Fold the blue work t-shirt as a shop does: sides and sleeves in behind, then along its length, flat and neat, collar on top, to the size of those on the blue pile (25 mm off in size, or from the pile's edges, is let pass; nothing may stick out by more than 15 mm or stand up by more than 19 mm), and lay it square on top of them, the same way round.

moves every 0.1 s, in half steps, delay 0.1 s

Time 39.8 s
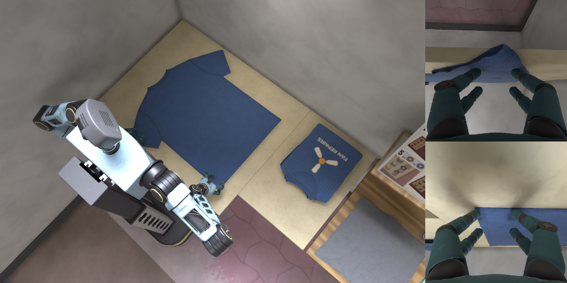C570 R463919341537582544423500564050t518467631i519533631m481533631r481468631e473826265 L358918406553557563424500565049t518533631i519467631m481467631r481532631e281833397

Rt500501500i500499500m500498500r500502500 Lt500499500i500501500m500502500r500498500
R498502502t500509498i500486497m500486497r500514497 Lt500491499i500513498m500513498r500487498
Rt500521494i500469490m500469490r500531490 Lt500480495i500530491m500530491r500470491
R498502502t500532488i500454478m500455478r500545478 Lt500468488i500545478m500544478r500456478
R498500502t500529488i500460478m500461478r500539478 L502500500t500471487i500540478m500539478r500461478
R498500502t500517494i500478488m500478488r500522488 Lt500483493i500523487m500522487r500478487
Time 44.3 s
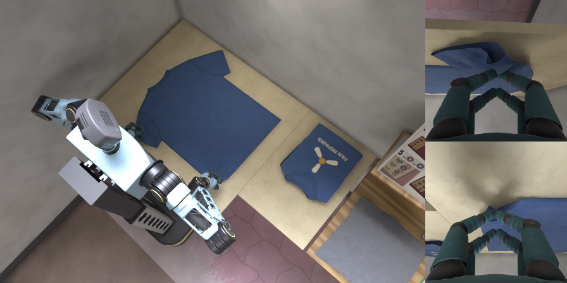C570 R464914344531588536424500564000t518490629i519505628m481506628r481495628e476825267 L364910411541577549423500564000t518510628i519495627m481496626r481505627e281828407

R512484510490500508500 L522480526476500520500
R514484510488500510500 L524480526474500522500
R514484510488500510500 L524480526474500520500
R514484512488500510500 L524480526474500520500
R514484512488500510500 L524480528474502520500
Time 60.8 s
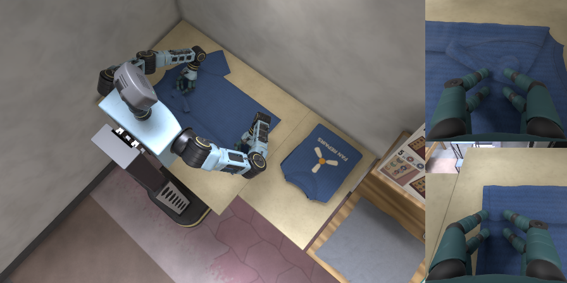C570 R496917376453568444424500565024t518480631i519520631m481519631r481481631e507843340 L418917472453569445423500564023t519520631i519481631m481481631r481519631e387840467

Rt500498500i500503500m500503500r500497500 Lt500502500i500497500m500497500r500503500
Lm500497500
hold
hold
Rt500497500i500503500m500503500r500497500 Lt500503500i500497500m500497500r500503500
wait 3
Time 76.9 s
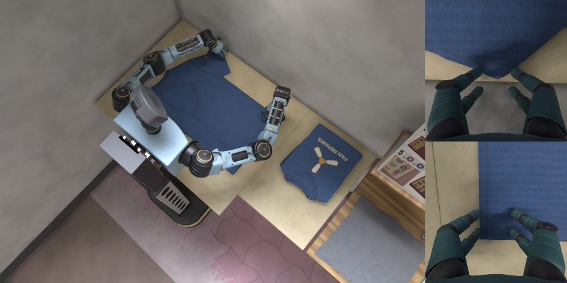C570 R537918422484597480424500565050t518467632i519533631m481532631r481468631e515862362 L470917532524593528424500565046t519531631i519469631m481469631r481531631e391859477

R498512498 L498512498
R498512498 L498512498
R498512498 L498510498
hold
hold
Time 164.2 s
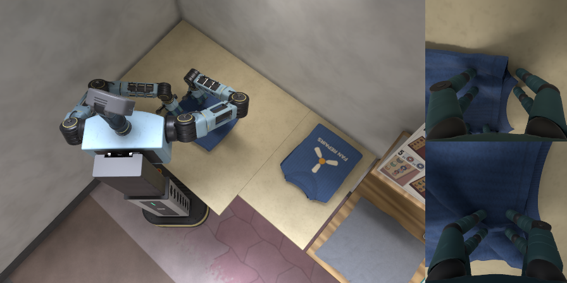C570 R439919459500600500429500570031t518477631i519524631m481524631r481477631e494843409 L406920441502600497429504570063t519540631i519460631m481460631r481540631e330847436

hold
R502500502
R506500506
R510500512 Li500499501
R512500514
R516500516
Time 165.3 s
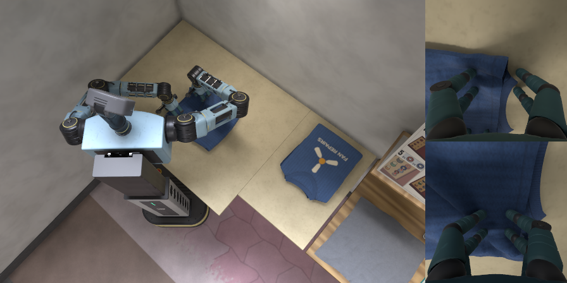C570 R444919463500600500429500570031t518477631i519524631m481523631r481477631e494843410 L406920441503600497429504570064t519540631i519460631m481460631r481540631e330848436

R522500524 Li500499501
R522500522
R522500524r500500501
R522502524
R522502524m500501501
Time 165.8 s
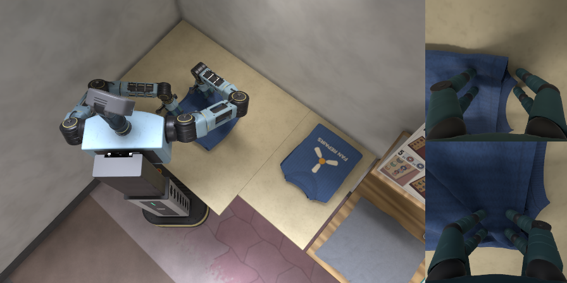C570 R448919468500600500429500570031t519477631i519524631m481523631r481477631e494842410 L406920441503600497429504570064t519540631i519460631m481460631r481540631e330847436

R522502524
R522500522
R522502522
R522502522t500499499i500499500 Lm500500501
R522502522
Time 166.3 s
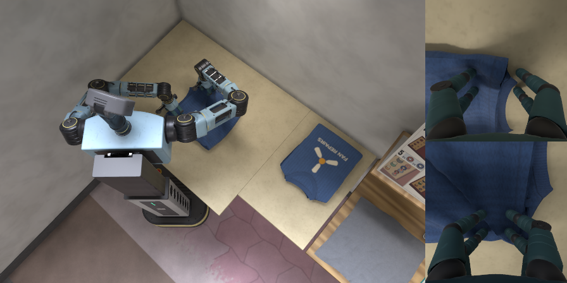C570 R452919472500600499429500570030t519477631i519523631m481523632r481477631e494842411 L406920441503600497429504570064t519540631i519460631m481460631r481540631e330847436

R520502520
R518502518t500499500m500500499r500499500
R516502516
R514502514
Rt499500501
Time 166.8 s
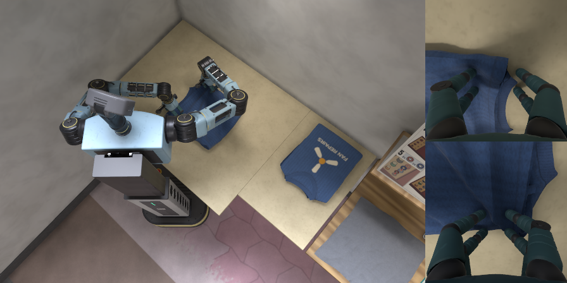C570 R456919476500600500429500570031t519476630i519523631m481523631r481477631e493842412 L406920441503600497429504570064t519540631i519460631m481460632r481540631e330847436

Rt500502500i500494499m500495499r500505499
Rt500507498i500487496m500488497r500513496 Lm500499500
Rt500509497i500485495m500485496r500516495
R496492500t500505498i500492497m500492497r500508497e500492504
R494482500t500496501i500506501m500506501r500493501
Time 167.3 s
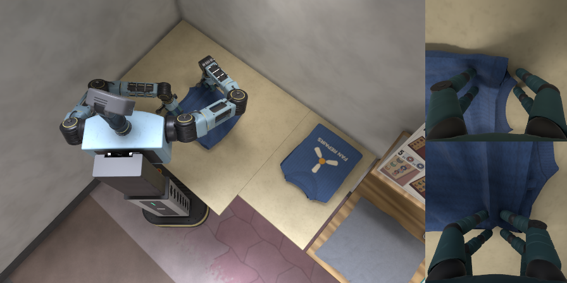C570 R457919477500600500429500570014t519483629i519512628m481512628r481488628e493842413 L406920441503600497429504570064t519540631i519460631m481460631r481540631e330847436

R490470502t500489502i500516503m500516503r500483503
R488464502t500491502m500514503r500485503
R486462504t500491501i500514502m500513502r500487502 Lm500499500
R484460504m500508501r500492501
R482460504t500494501i500507501m500508501r500493501
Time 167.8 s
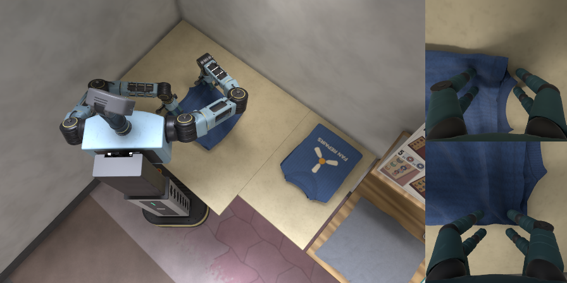C570 R455913477500600500429500570040t519472631i519527631m481526631r481473631e493840413 L406920441503600497429504570064t519540631i519460631m481460631r481540631e330847436

R482464504t500495500i500506500m500507500r500494500
R482468502t500495500i500505500m500506500r500495500
R482474504t500495500i500505500m500505500r500494500
R484478504t500496500i500504500m500504500
R486484504t500495500i500506500m500506500r500494500
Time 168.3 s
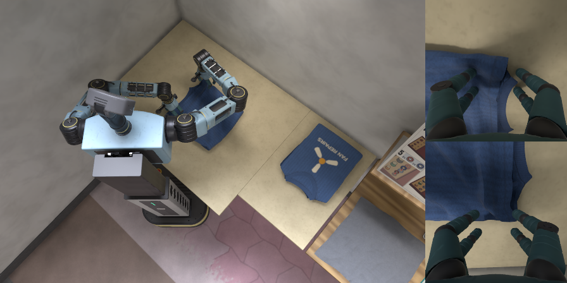C570 R452907478500600500429500570055t519464631i519535631m481535631r481465631e493839415 L406920441503600497429504570064t519540631i519460631m481460631r481540631e330847436

R488488502
R488492502 Lm500500499
hold
hold
hold
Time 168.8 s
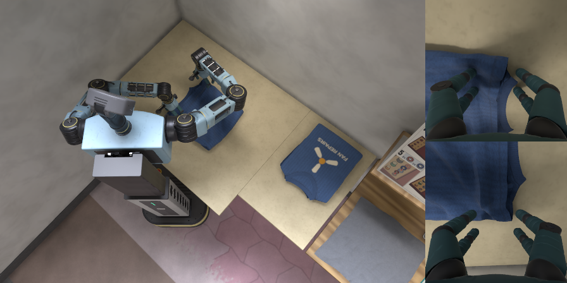C570 R450905479500600500429500570064t519460631i519540631m481540631r481460631e492838416 L406920441503600497429504570064t519540631i519460631m481460630r481540631e330847436

hold
Lm500500501
hold
hold
R498500500
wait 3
R496504498
R492508498 Lm500500501
R490516498498500498500 L498508498502500500500
R488520496
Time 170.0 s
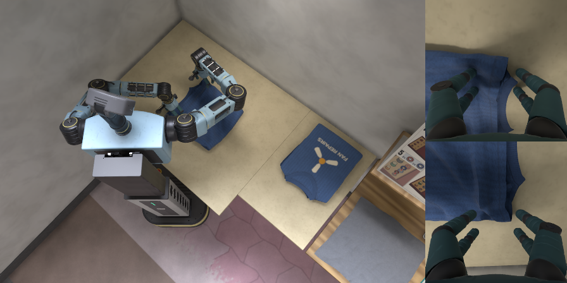C570 R449906479500600500429500570064t519460631i519540631m481540631r481460631e491839416 L406920441503600497429504570064t519540631i519460631m481460631r481540631e330847436

R486524496498500496500
R484526496 L498508498500500500500
R484530496498500496500 Li500498500
R484532496 Lm500499500
R484532496496500498500
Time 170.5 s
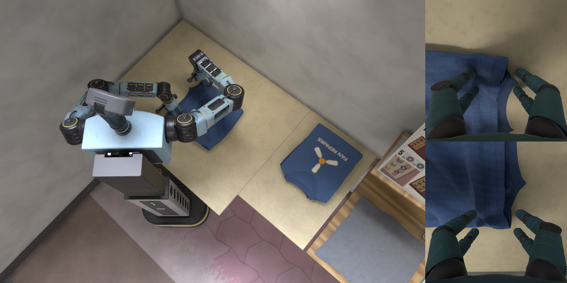C570 R447910479502600498429502570064t519460631i519540631m481540631r481460631e489841418 L406920441504600496429506570063t519540631i519460631m481460632r481540631e330848436

R484532496 L498506498502500500500
R486534496498500498500
R486534496498500496500 L498506498
R488532496 L498506498500500500500m500499500
R488530498
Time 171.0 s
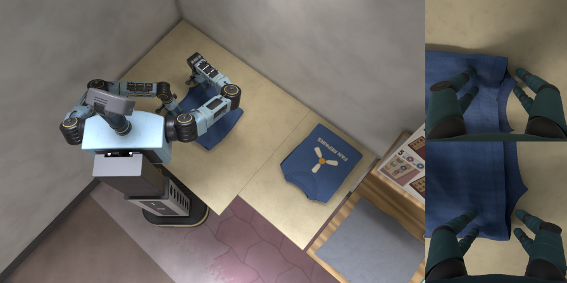C570 R444917478503600496429505570064t519460631i519540631m481540631r481460631e485844420 L406920441505600495429507570064t519540631i519460631m481460631r481540631e329848436

R492522498
hold
Li500498501
hold
hold
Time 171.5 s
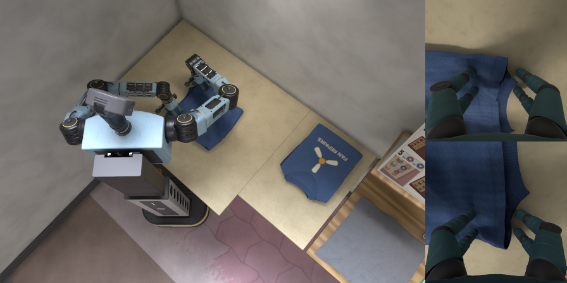C570 R443920478505600495429507570065t518459631i519540631m481540631r481459631e483845421 L406921441505600495429507570064t519540631i519460631m481460631r481540631e329848436

R500506496t500506500i500493500m500492500r500508500 L500506496t500497500i500504500m500504500r500495500
R500506494t500516498i500477496m500477496r500524497 Lt500491499i500515499m500514499r500485499
R502506494t500528494i500459488m500459488r500542489 L502506494t500497500i500503500m500503500r500497500
R502506494500500502500t500537488i500451476m500451476r500552477 L502506496t500489499i500517498m500517498r500484498
Rt500529491i500466483m500466483r500539482 L500506498t500501500i500501500m500499500r500503500
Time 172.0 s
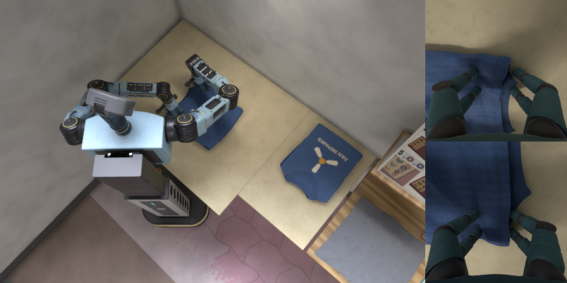C570 R443920478505600495429507570036t518471629i519522629m481522629r481473629e483845421 L406920440505600495429508570053t519534631i519465631m481466631r481531631e329848436

R502504498500500500500t500516495i500484492m500483492r500520490 L500506498t500499500i500501500m500501500r500499500
R502502496t500507500i500494499m500492498r500511497 L498506496i500499501m500497501r500505501
R502504494t500496503i500509505m500507504r500495503 L500506496500500500500t500499500m500500501r500499500
R504504494t500485504i500523507m500521506r500481505 L502506494t500493499i500510499m500510499r500489498
R504504494500500498500t500487504m500520506r500482505 L502506494t500485497i500521496m500521495r500477494
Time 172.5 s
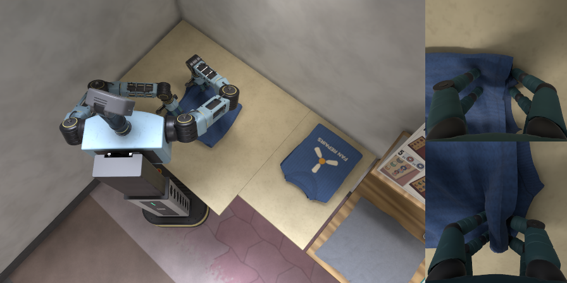C570 R444921477505600495429507570007t518485627i519508625m481509626r481490626e484845420 L407920440505600494429508570049t519533631i519467630m481469631r481531631e330848436

R506506492t500484504i500521504m500519504r500478505 L502506494t500475492i500536487m500536486r500464485
R506506492498500498500i500507501m500513502r500483503 L502506496t500475491i500537484m500536483r500466483
R506508492t500490503m500510502r500485503 L502504496500500500500t500485495i500523491m500522491r500481492
Rt500496501m500504501r500494501e502496500 L502502496t500494500i500509498m500512497r500490498
R506508492t500508498i500487497m500487497r500513497 L502502494t500499502i500503501m500505500r500496501
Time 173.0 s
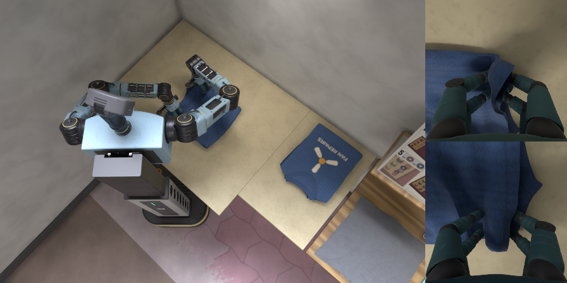C570 R444920477506600494429508570041t518472631i519529631m481528631r481471631e484845420 L408921439506600494429508570004t519512625i519491625m481490625r481508624e331849435

R506510492498500498500t500520494i500472491m500471490r500531490 L504504494498500498500t500506504i500493504m500495503r500507504
R506508492t500530488i500458479m500457478r500544478 Lt500511503i500486505m500487504r500514504
R504506494t500530485i500460475m500459474r500543473 L504504494t500509503m500487504r500513504
R504504496t500520491i500475485m500473484r500528483 L502504494498500498500t500507502i500486505m500486504r500512503
R504504494498500498500t500515494i500480489m500477488r500524487 Lt500502501
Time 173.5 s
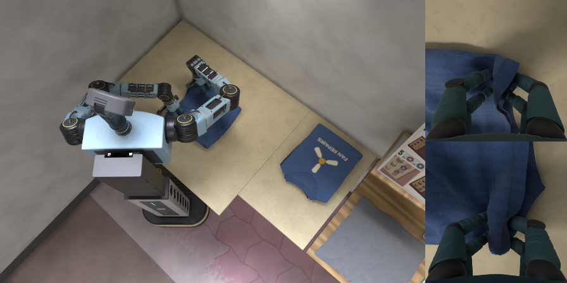C570 R445921476507600493429510570004t518488626i519508625m481508625r481490626e484845420 L408921439507600493429510570019t519521630i519486628m481485629r481517630e331849435

Rt500510498i500487495m500484494r500517493 L502506492498500498500t500497499i500500501m500502500r500497500
R504504494t500493504i500507505m500507504r500494504 L504506492498500498500t500490496i500513496m500515495r500485495
R504504494498500498500t500498502i500500502m500499501r500501501 L504508492498500498500t500479492i500528487m500531486r500470486
R506506492496500496500t500503500i500491498m500491498r500508498 L504506494498500498500t500472485i500538474m500541473r500460473
R506506492t500508498i500485494m500485494r500514495 L502504494498500496500t500476487i500534476m500534476r500466476
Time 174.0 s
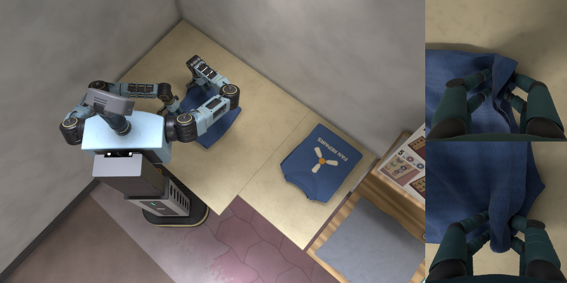C570 R446920475508599492429511570009t518487628i519512629m481511628r481489628e485844420 L409921438508599492430512570007t519514628i519491627m481490627r481509627e330849435

R506506492496500496500t500510496i500482491m500482491r500517492 L502504494496500496500t500478488i500532477
R506506492496500496500t500514494i500477488m500477488r500523488 L502504494496500496500t500477488i500533476m500534475r500466475
R506506492496500496500t500517492i500473484m500473484r500526484 L504504494496500496500r500465474
R506506492t500523487i500465475m500465475r500535475 L504504494t500477487i500533475m500534474
R506508492t500524486i500464473m500464473r500536473 L504506494
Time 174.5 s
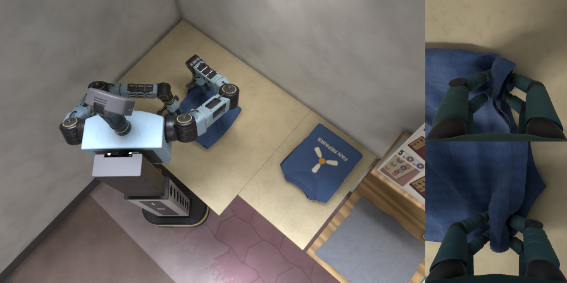C570 R446920474510599490430515569004t518489628i519509628m481509628r481491628e484844421 L410921437510599489430515570003t519512627i519493627m481492627r481509627e330850435

Ri500464472m500463472r500537472 Lm500535473
Rt500525485i500464471m500463471 Lt499476487
L502506496
R504508494 Lr500464473
Li500534475
hold
hold
Li500534474
Lt500476486
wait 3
R502506496 L500506498
R502506498502500502500 L498504500502500502500
R502504498 L498502500504500504500
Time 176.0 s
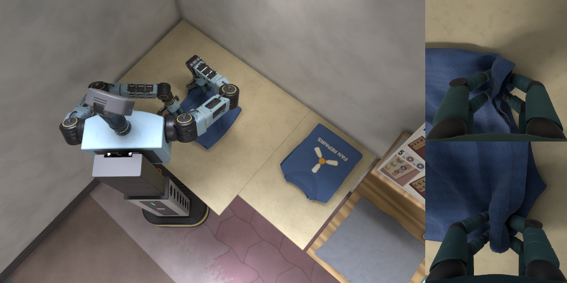C570 R447921474511599489430515569003t519489628i519508628m481509628r481491628e484844421 L410921437511599489430516570003t519512628i519493627m481492628r481509628e330850435

R500502498504500504500t500523487i500466475m500465475r500535475 L496500500t500477487i500533475m500534474r500465474
R500502500t500518491i500472482m500471482r500529482 L496500502504500504500t500478489i500531478m500532477r500467477
R498500500504500504500t500516492i500474484m500474484r500526484 L496500502504500504500t500479489i500530479m500531478r500468478
R498500502t500511495i500481490m500481490r500519490 L494498504504500504500t500485493i500522487m500523486r500476486
R498498502504500504500t500500501i500498499m500497499r500503499 L494498504504500504500t500498500i500504499m500505498r500494498
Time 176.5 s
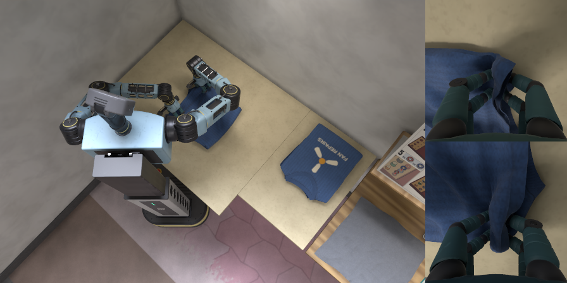C570 R447920474509599491429512570004t519489628i519508628m481509628r481491629e485844420 L410920437509599491429512570003t519512628i519493627m481492628r481509628e331850435

R496498502504500504500t500493502i500509502m500509502r500491502 L494496502504500504500t500507503i500490504m500490503r500509503
R496496502504500504500t500489503i500514503m500514503r500487503 L496496502t500511503i500485504m500485504r500513503
R496496502504500504500t500489502i500515502m500515502r500486502 L496496502504500502500t500511502i500484503m500484503r500515502
R498496500504500504500t500489502m500512501r500486502 L496496502504500504500i500484502m500485502
R498496500504500504500t500490501i500505500m500505500r500488501 L496496500504500504500i500486501m500487501r500506500
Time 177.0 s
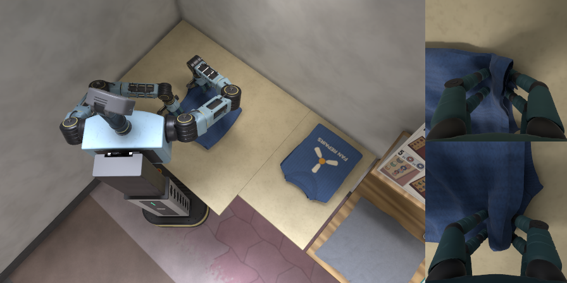C570 R446920475507600494429509570026t519479631i519521631m481521631r481480631e486844419 L409920438506600493429509570026t519522631i519481631m481479631r481521631e331849435

R498496500504500504500t500490501i500504500m500504500r500488500 L496494500504500504500t500503500i500486500m500488500r500504500
R496494500504500504500t500492500i500502500m500502500 L494494502504500504500m500491500
R496494500t500492500i500504500m500504500r500491500 Lt500504500i500490500m500497500r500504500
R496494500504500504500m500503500 L494496502504500504500i500494500m500502500
R496494500t500497500r500497500 L494496502i500503500m500504500
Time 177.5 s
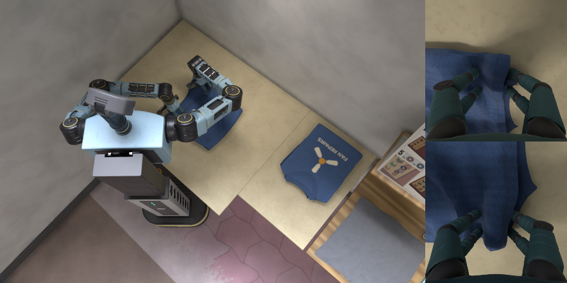C570 R446919476504600496429506570044t519467631i519527631m481527631r481466631e487844418 L408919439504600496429506570046t519527631i519465631m481467631r481527631e331848436

R496496500t500507499i500489498m500489498r500510499 L496496500504500502500i500507500
Rt500521495i500472490m500472490r500530492
Rt500532489i500458478m500458478r500545481 Lt500498500i500501500m500503500r500498500
Rt500530488i500462478m500462478r500541479 Lt500494499i500506499m500509498r500491499
R498502500t500516495i500480491m500480491r500522490 L498502500498500498500t500490498i500511498m500514497r500486497
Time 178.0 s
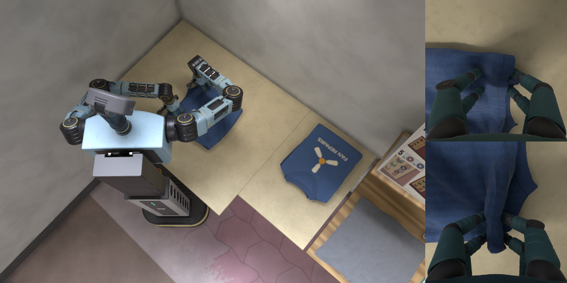C570 R445918476503600497429504570003t519485627i519504623m481506624r481488626e488843418 L408918439503600498429504570042t519528631i519469631m481471631r481528631e332847436

R498504500498500498500t500508499i500491499m500488497r500513496 L498504500496500496500t500493499i500509499m500510498r500490498
R498508498494500494500t500503501i500498502m500496501r500505500 L496508500494500494500i500505499m500505499r500495499
R498508498492500492500t500502500i500501502m500499501r500503500 L496510500494500494500t500498500i500501500
R496510498492500492500t500502500i500502502m500500501r500502500 L498512500494500492500m500500501r500500501
R498512498492500492500t500501501i500503503m500501502r500500501 L498512500492500492500i500499500m500499501r500501501
